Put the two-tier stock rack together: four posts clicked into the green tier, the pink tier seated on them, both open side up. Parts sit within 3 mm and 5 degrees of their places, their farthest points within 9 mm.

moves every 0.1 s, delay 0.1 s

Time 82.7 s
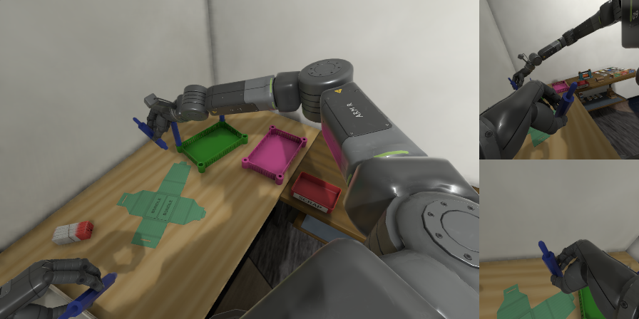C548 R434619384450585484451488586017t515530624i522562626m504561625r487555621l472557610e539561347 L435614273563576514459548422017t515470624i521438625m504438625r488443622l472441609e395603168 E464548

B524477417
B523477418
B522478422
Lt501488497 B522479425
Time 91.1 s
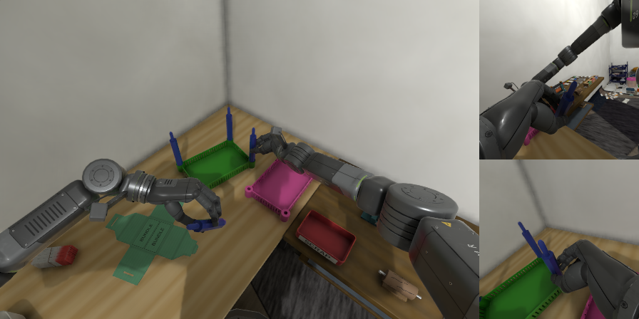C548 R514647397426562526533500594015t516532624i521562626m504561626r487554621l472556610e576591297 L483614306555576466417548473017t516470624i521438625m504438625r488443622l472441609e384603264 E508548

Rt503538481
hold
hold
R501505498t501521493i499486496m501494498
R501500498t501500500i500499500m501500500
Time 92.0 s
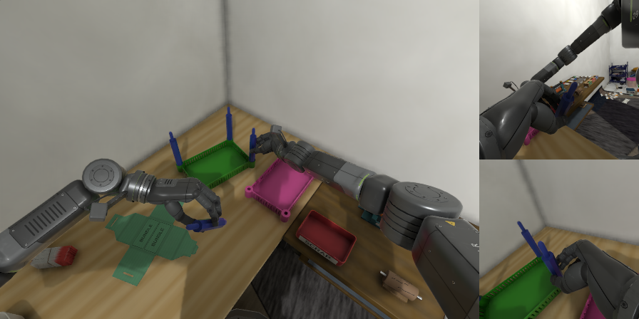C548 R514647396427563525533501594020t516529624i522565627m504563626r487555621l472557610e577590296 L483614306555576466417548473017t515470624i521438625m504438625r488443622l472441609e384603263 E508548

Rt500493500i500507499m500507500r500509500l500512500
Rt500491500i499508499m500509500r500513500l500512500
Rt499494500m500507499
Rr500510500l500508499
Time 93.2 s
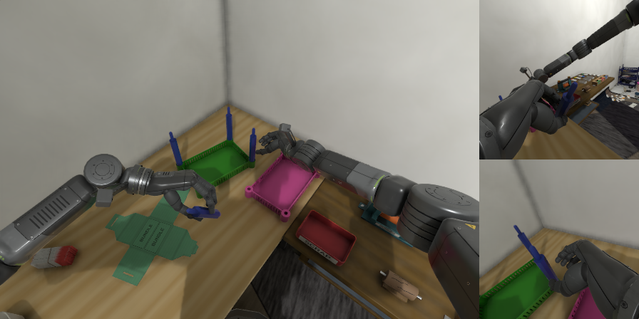C548 R521644394427563526534500594037t515520624i521572626m504573625r487573621l472575609e585590294 L480618316558574465420542457017t515470624i521438625m504438625r488443622l472441609e385604265 E508548

R543488493503505499500 L487515541487485503500
R544490493503505499500 L487515541487485503500t501486496m500505498
R540491495503505498500 L487515541488485503500t501484495i499509498m500506498
R532493496503505498500 L486516541488485503500t501483494i499509497
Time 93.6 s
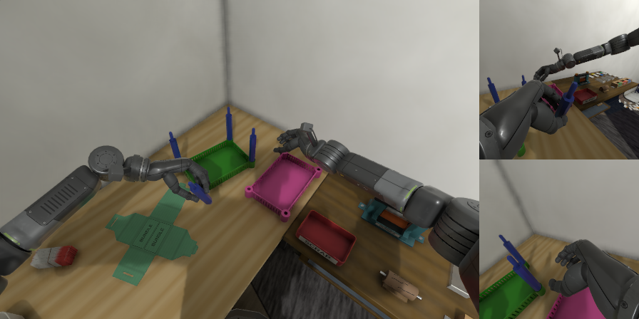C548 R537639392430564532539497592037t515520624i521572626m504573625r487573621l472575609e597590287 L475623333562570464430529435017t515470624i521438625m504438625r488443622l472441609e388604270 E508548

R524495496502504499500 L486515541488485503500
R514497497 L487515539488485503500t501482495i500511497m500508497r500502500l500502500
R507499499501501500500 L487516538488486504500t501483495
L489516532490488503500
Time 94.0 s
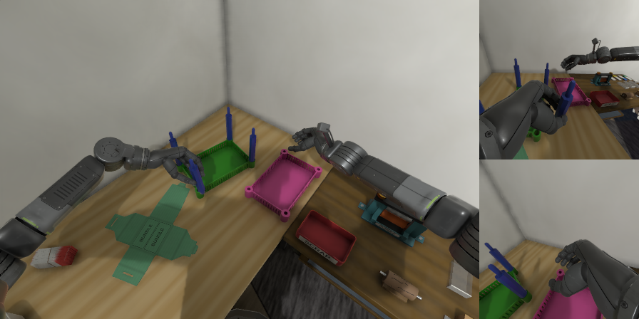C548 R548637391433564538544494589037t515520624i521572626m504573625r487573621l472575609e603591282 L469629350567566465444514418017t515469624i521437626m504437625r488443622l472441609e392604277 E508548

L491515526493490502500
L495514516495493502500
L497512508497496501500t501483495m501507497
L499508503499498501500t501485495i499509497
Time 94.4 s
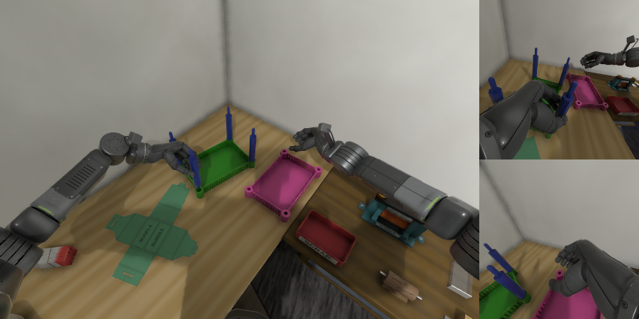C548 R548636391433564538545493589037t515520624i521572626m504573625r487573621l472575609e603592281 L466635361570564467456501410016t515470624i521438626m504438625r488445622l472443609e396604282 E508548

Lt500488497i499508498m501506498
hold
hold
hold
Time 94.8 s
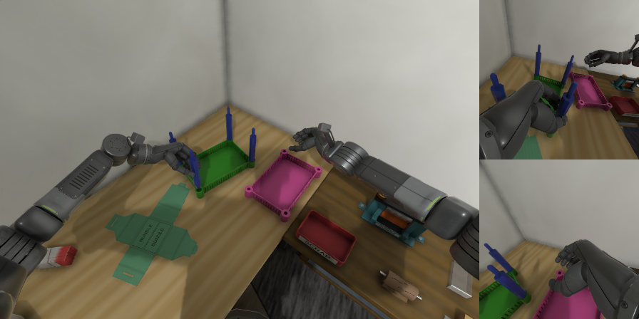C548 R548636391433564538545493589037t515520624i521572626m504573625r487573621l472575609e603592281 L465637362570564467458500409017t515470624i521438626m504438625r488445622l472443609e397605283 E508548

hold
L501499499
hold
hold
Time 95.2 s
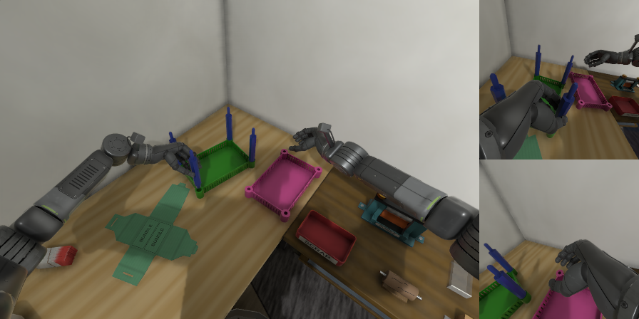C548 R548636391433564538545493589037t515520624i521572626m504573625r487573621l472575609e603592281 L465637362570564468458500409017t515471624i521439626m504438625r488445622l472443609e396605283 E508548

hold
L500502499
L500505499500500499500
L499508499
L499508499500500499500
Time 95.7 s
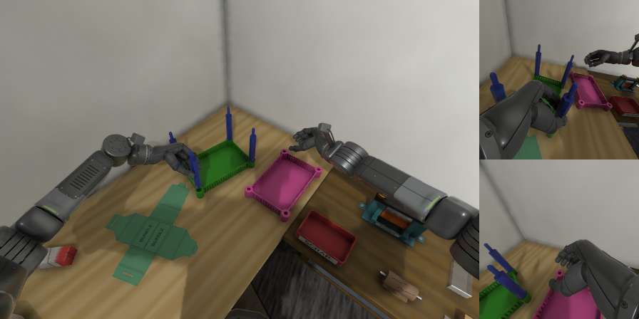C548 R548636391433564538545493589037t515520624i521572626m504573625r487573621l472575609e602592281 L465638362570563467458500409017t515471624i521439626m504438625r488445622l472443609e397605283 E508548

L500507499e500499502
L500507499
L500506500t502486496i500507498m500505498
L501506499
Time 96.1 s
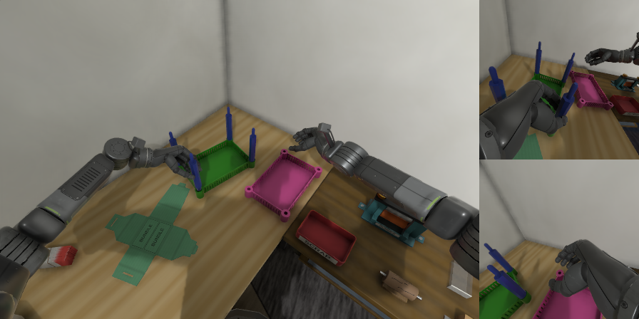C548 R548636391433564538545493589037t515520624i521572626m504573625r487573621l472575609e602592281 L465641362570563467458501409017t515471624i521439626m504438625r488445622l472443609e397606283 E508548

L501505499
hold
hold
L500501499
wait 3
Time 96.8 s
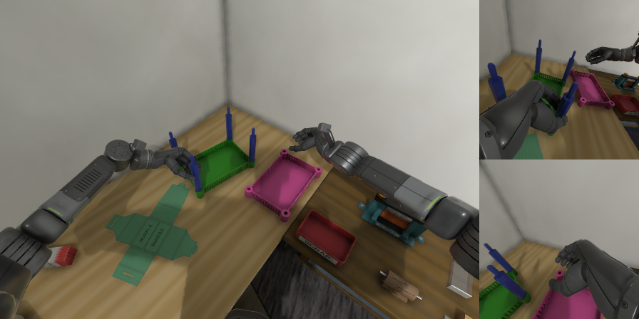C548 R548636391433564538545493589037t515520624i521572626m504573625r487573621l472575609e603592281 L465643362570563467458501409017t515470624i521438626m504438625r488445622l472443609e398606282 E508548

L501502499t502479493i499511496m500507497
L501504499t503471489i499516494m500509496
L500506499t503471488
L500507499t503471488i499517494m501511496r500501500l500501500
L500508499
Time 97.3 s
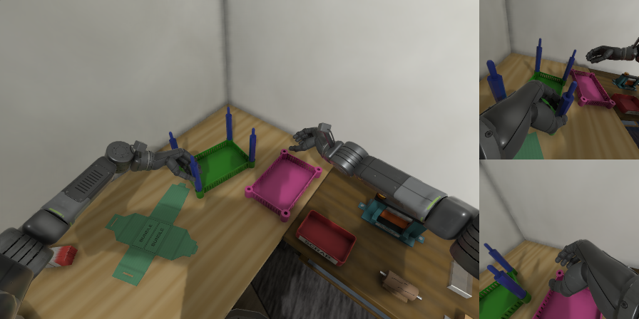C548 R548636391433564538545493589037t515520624i521572626m504573625r487573621l472575609e602592281 L465644362570563468458501409016t515469624i522439626m504438625r488445622l472443609e398607282 E508548

L500509499
L500509499
L501509499
L501510499t502468486i498520492m500513494
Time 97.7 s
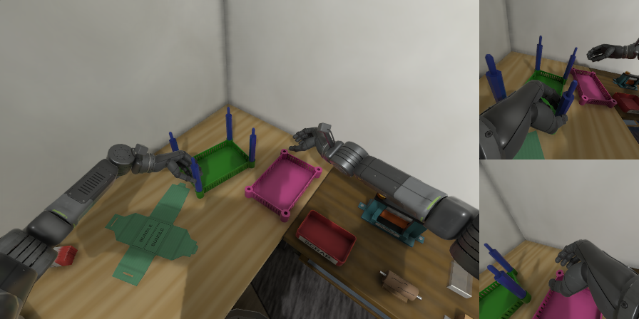C548 R548636391433564538545493589037t515520624i521572626m504573625r487573621l472575609e602592281 L465647363571563468458501409015t516468624i522438626m505438625r488446622l472444609e400608283 E508548

L500511499t502465484i498522491m500514494
Lt502462481i497525490m500515494
Li497524490m500514494
Lt502461480m500512495
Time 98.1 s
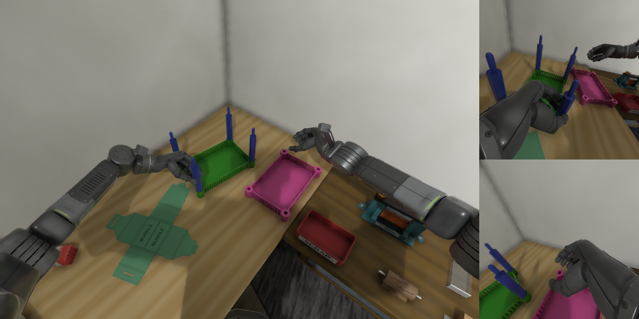C548 R548636391433564538545493589037t515520624i521572626m504573625r487573621l472575609e602592282 L465648363571563468458502409014t518469624i528441626m505439625r488446622l472444609e401608284 E508548

hold
L502507498
L502505498t500478493i493513495m499506498
L502501498t500501500i500501500m500501500
L502499498i501499500m500499500r500499500l500499500
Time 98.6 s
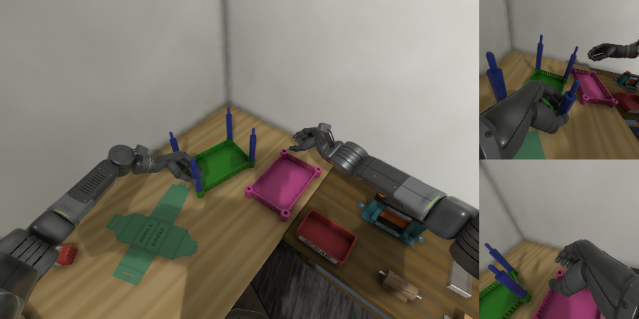C548 R548636391433564538545493589037t515520624i521572626m504573625r487573621l472575609e602592282 L465648363571563468458501409015t519470624i528441626m505439625r488446622l472444609e401608283 E508548

L502498498t500501500i502499500m500499500r500498500l500498500
Lt500501500i501498500m500498500r500497500l500497500
Li500497500m500497500r500496500l500496500
Lt498506500i498490500m500491500r500486500l500490500
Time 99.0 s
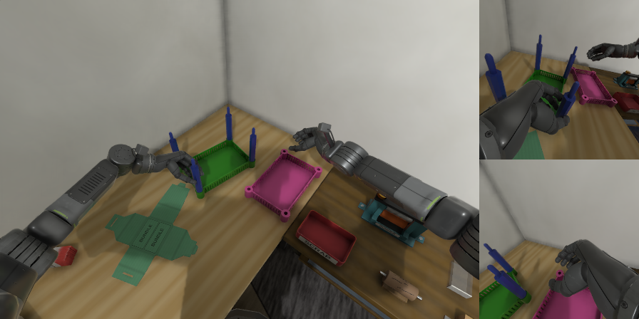C548 R548636391433564538545493589037t515520624i521572626m504573625r487573621l472575609e602592281 L465647362570563467457501409020t519473625i530439626m505437625r488444622l472442609e400608282 E508548

Lt497508500i494488500m499489500l500485500
Lt497506500i495491500m499493500
Li495496500r500493500l500492500
Lt499500500i496499499r500496500
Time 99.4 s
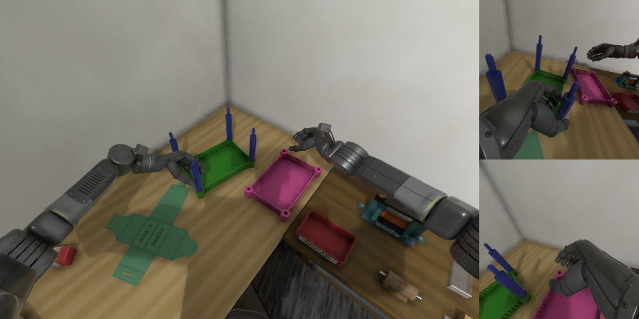C548 R548636391433564538545493589037t515520624i521572626m504573625r487573621l472575609e603592281 L465647362570563467458501409037t516479625i525428626m504427625r488430622l472427609e400608282 E508548

L500498499
L500492499
L500483499i499500500
L500474499
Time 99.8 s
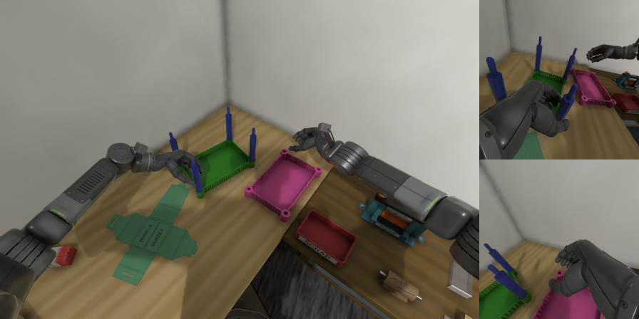C548 R548636391433564538545493589037t515520624i521572626m504573625r487573621l472575609e602592281 L465645362570563467458501409037t516479625i521427625m504427625r488427622l472425610e399608282 E508548

L500467499
L500461499
L501457499e486481505
L501455499
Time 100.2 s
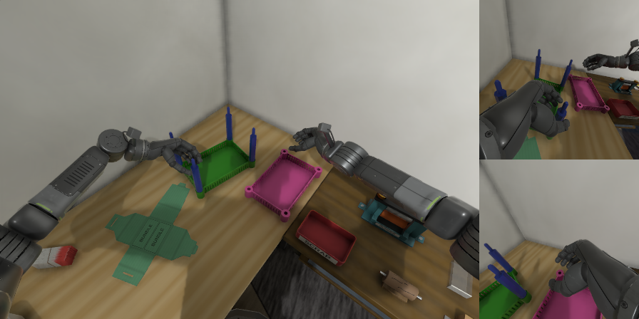C548 R548636391433564538545493589037t515520624i521572626m504573625r487573621l472575609e603592281 L465631362570563468458501409037t516479625i521427625m504427625r488427622l472425610e395603283 E508548

L503458499501500500500
L509467498502501501500
L517480496505501502500t499495500i500504500m500504500r500504500l501504500
L526493494508502503500m500505500
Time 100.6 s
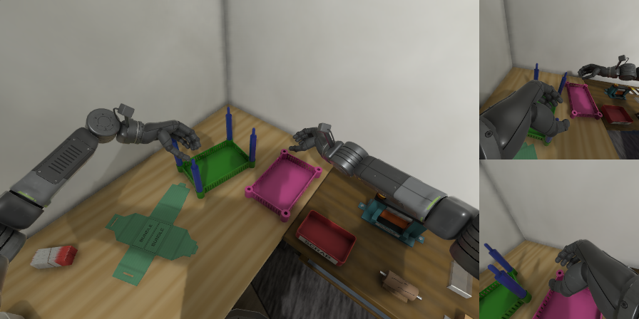C548 R548636391433564538545493589037t515520624i521572626m504573625r487573621l472575609e603592281 L467615362569565469457502410037t516479625i521427625m504427625r488427622l472425610e391597285 E508548

L534506491511502503500t500496499i500501500m500501500
L542517490514503504500t501486497i500506499m500503499
L545525489516503504500t500499500i501500500m499500500
L546528488516503504500t500493498i500504499m500503499
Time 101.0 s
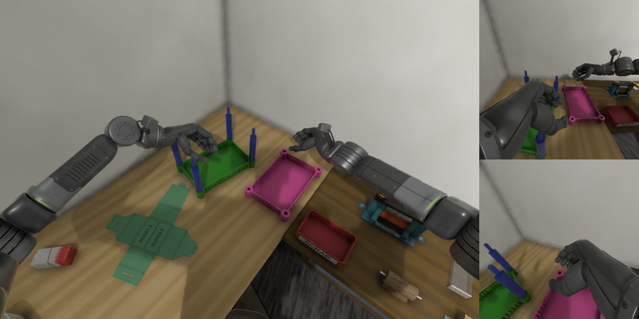C548 R548637391433564538545493589037t515520624i521572626m504573625r487573621l472575609e602592281 L481619359565573478454515413022t516469623i521433625m504431625r488431622l473429610e394600285 E508548

L545530488516503503500t499507502i500499501m500500501
L545532488515503502500t500505501
L543533488514503501500
L542534489513503501500
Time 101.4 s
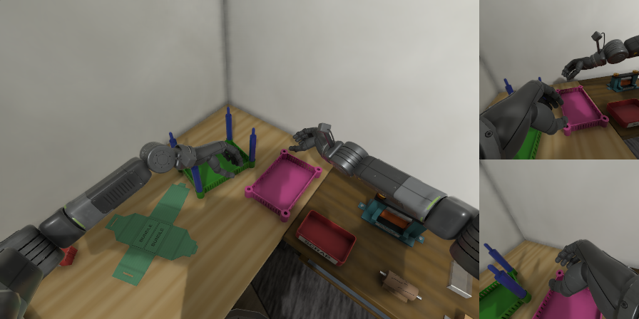C548 R548637391433564538545493589037t515520624i521572626m504573625r487573621l472575609e602592281 L501633355561579493449533421027t515474624i521432626m504432626r488431622l473429610e405611284 E508548

L540536489513503501500
L539537490512502501500
L534535491510502500500
L527531493508501500500
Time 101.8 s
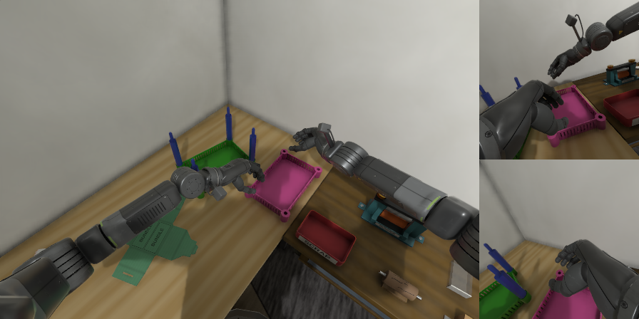C548 R548637391433564538545493589037t515520624i521572626m504573625r487573621l472575609e602592281 L515645352560580502446543428028t515475624i521432626m504432626r488431622l473429610e413617282 E508548

L519527495506501500500
L511520496
L504513499502500500500
hold
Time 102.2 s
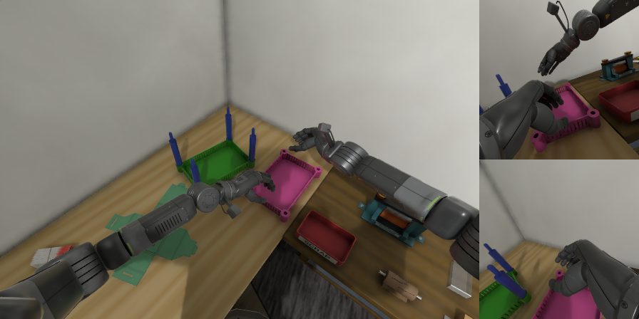C548 R548637391433564538545493589037t515520624i521572626m504573625r487573621l472575609e602592281 L522655350561579507445548432028t515475624i521432626m504432626r488431622l473429610e420621281 E508548

L500503499
hold
hold
L499500500
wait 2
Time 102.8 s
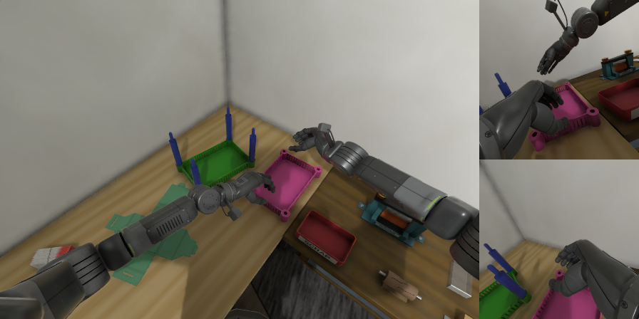C548 R548637391433564538545493589037t515520624i521572626m504573625r487573621l472575609e602592281 L522656350561579508445549432028t515475624i521432626m504432626r488431622l473429610e421621281 E508548

L499501500
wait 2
L499505499
L499510499500501500500
L499516499
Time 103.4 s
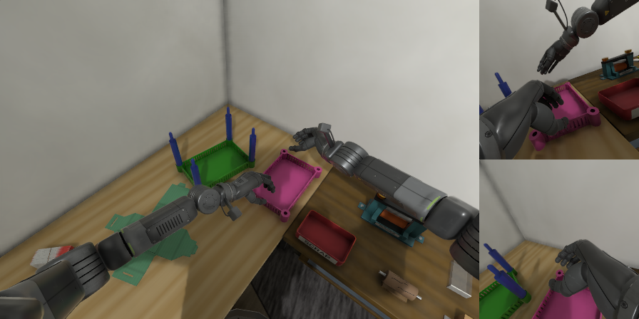C548 R548637391433564538545493589037t515520624i521572626m504573625r487573621l472575609e602592281 L522657350560579507445549432028t515475624i521432626m504432626r488431622l473429610e420621282 E508548

L500519500t500497500i500504500m500503500r500503500l500502500
L500521500t500495500i500506500m500506500r500505500l500504500
L500519500t500495500i500506500r500505500l500505500
L499516499t500495500i500507500m500506500r500505500l500505500
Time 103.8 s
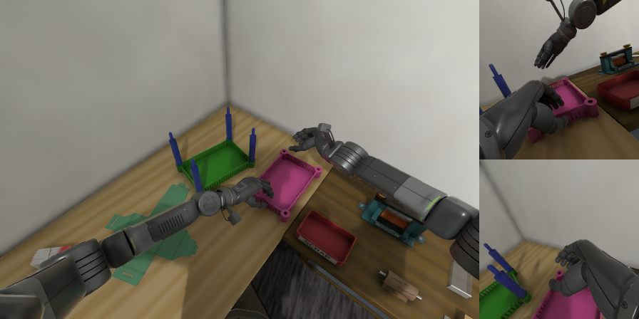C548 R548637391433564538545493589037t515520624i521572626m504573625r487573621l472575609e602592281 L522664350561579507444548433020t515471624i521436626m504435626r488434622l473432610e421620283 E508548

L499512499t500496500i500506500m500506500r500505500l500505500e505504497
L499507500t500496500i500507500m500506500r500505500l500506500e502501500
Lt500496500i500507500m500506500r500506500l500506500e500499501
Lt500495500i500507500m500506500r500506500l500506500
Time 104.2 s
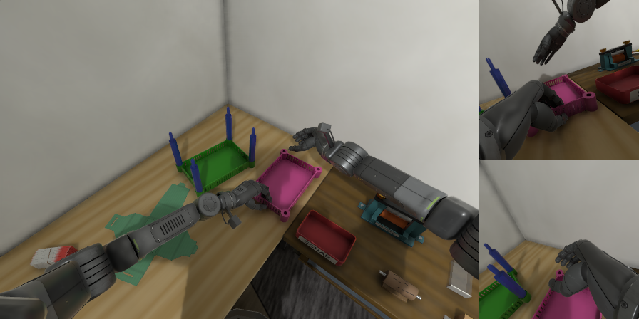C548 R548636391433564538545493589037t515520624i521572626m504573625r487573621l472575609e602592281 L522667350561579507444549433008t515466624i521444626m504443626r488440622l473439610e424622282 E508548

Lt500495500i500503499m500506500r500506500l500506500
Lt500497499i500506498m500501499r500507500l500507500
Lt501490496i499510496m500501498r500508500l500508500
Lt501483493i499512495m500502497
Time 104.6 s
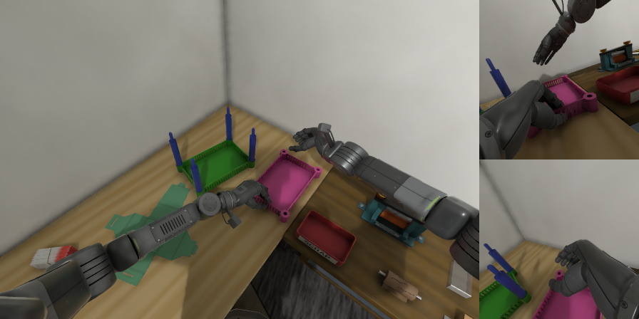C548 R548637391433564538545493589037t515520624i521572626m504573625r487573621l472575609e602592281 L522667351561579507444549432004t515466625i522446627m504448625r487448622l472446610e424622282 E508548

R502498496 L499501499t502479492
R507494492 L499497499
R515489485 L499489499m500501500
R521483478 L500480500i498510496e489492507
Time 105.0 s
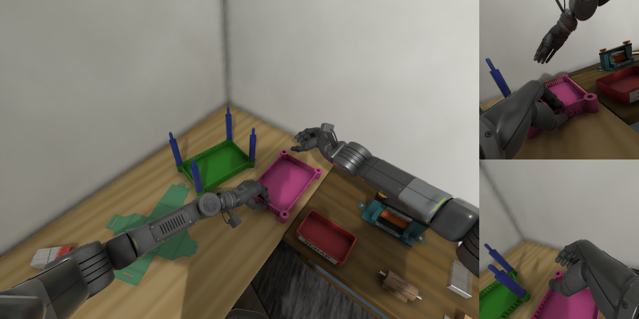C548 R550635389433564538545493589037t515520624i521572626m504573625r487573621l472575609e604591280 L522666350560580506444548432002t516466625i522448626m504450623r488453622l472451610e423621282 E508548

R528478472e535479477 L500471500501501499500e490495503
R532474468500500500500 L499465499501502499500
R535471465 L498459500501503499500
R535472464 L497455500501504499500
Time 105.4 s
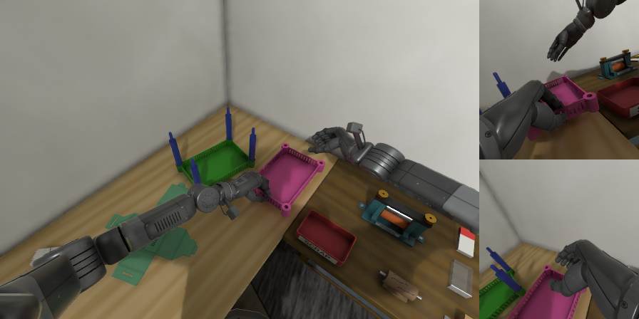C548 R562625378434564539545493589037t515520624i521572626m504573625r487573621l472575609e617585270 L522654350560579506443548433002t516466625i520448626m504450623r488453622l472451610e419618284 E508548

R534473467 L497452500501505499500
R530476470 L497450499501506499500
R524480475 L497451500501506499500
R518485481 L496455500502505498500
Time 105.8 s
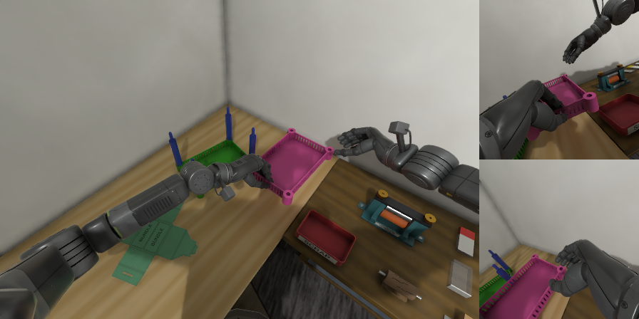C548 R575615365434564539545493589037t515520624i521572626m504573625r487573621l472575609e628574257 L521635351561579502439549438002t516466625i520448626m504450623r488453622l472451610e415614288 E508548

R510491488 L497465499501505499500
L497473499501504499500
R499499498 L498482500
Lt501480493i500509496l500500499
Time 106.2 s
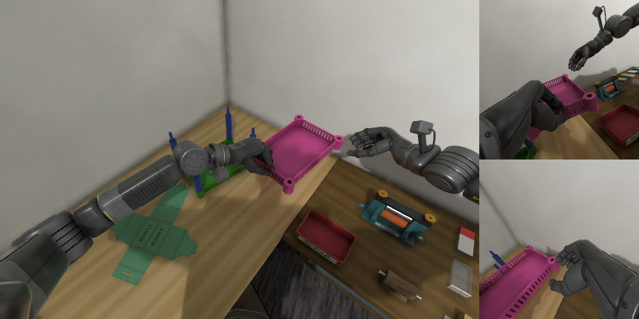C548 R579611361433564539545493589037t515520624i521572626m504573625r487573621l472575609e632569251 L520621350561579499435550442002t515466625i520448626m504450623r488453622l472451610e412609293 E508548

Lt501479492
hold
Lt501480493
hold
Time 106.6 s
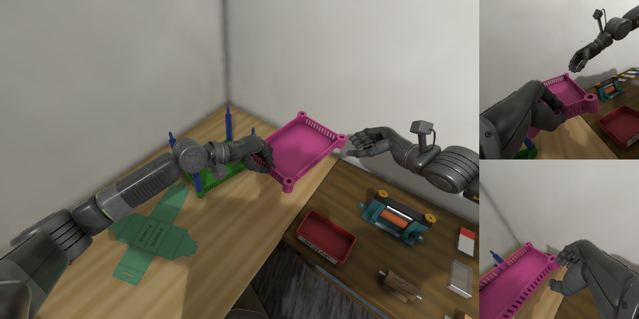C548 R579611361433564538545493589037t515520624i521572626m504573625r487573621l472575609e632569251 L520620350562579499435550442002t515466624i521448626m504450623r488453622l472451609e412608293 E508548

L499500499
R498501499
R497501499
hold
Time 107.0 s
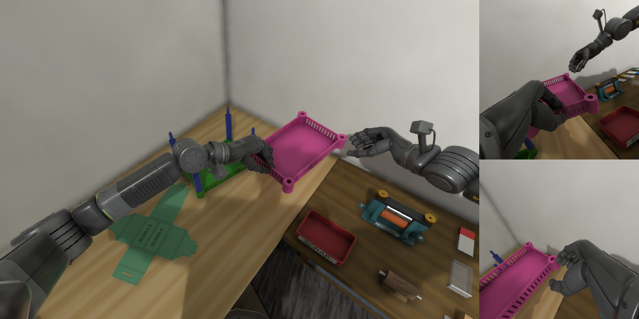C548 R579611361433564538545493589037t515520624i521572626m504573625r487573621l472575609e632569251 L520620350562579499435550442002t515466625i521448626m504450623r488453622l472451609e412608293 E508548

hold
hold
L492497502
L483494505
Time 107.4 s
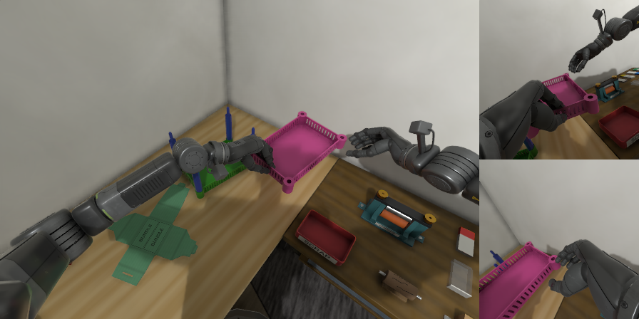C548 R579611361433564538545493589037t515520624i521572626m504573625r487573621l472575609e632569251 L520620350562579499435550442002t515466625i521448626m504450623r488453622l472451609e412608293 E508548

L472491509501501499500
R498500499 L465489511
L457487515500501500500t503479492
L452486517
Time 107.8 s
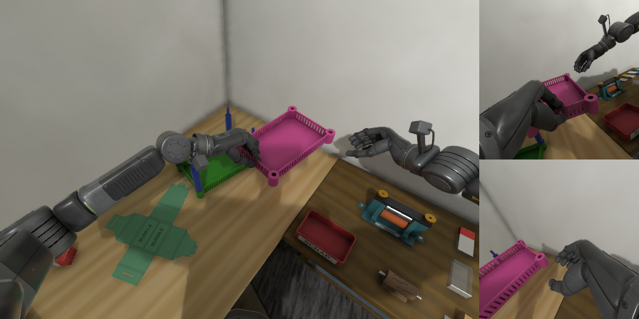C548 R578611361433564538545493589037t515520624i521572626m504573625r487573621l472575609e632569251 L509616355562579499435550443002t515466625i521448626m504450623r488453622l472451609e406605293 E508548

L449487518500501500500
L449489519500502500500
L449492519499502501500
L449493520499502501500
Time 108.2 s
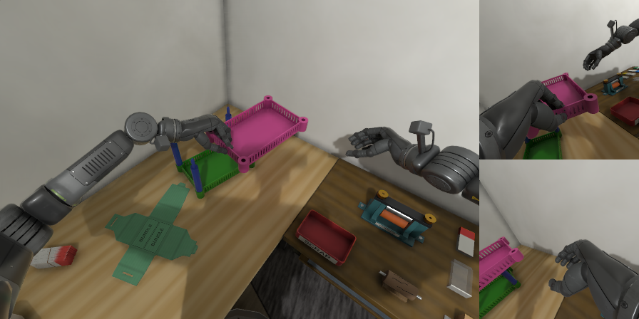C548 R579611361433564538545493589037t515520624i521572626m504573625r487573621l472575609e632569251 L489611362561579497433549444002t515466624i521448626m504450623r488453622l472451609e398600291 E508548

L449495521499502501500
L450497521
L453500520500502500500
L458502518500502500500
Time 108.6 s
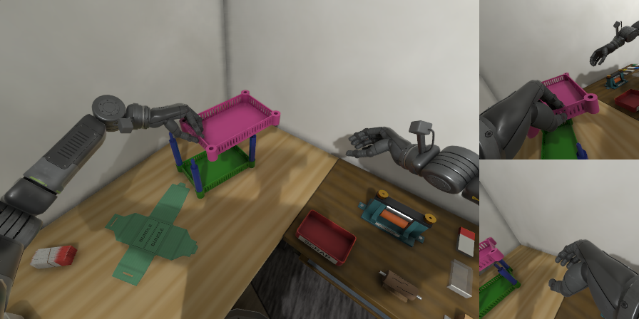C548 R579611361433564538545493589037t515520624i521572626m504573625r487573621l472575609e632569251 L469609371559580494431547444002t515466624i521448626m504450623r488453622l472451609e395596291 E508548

L466504514e500489509
L476507510499501500500e501491507
L485509506e502496505
L493509502500500500500e503500503
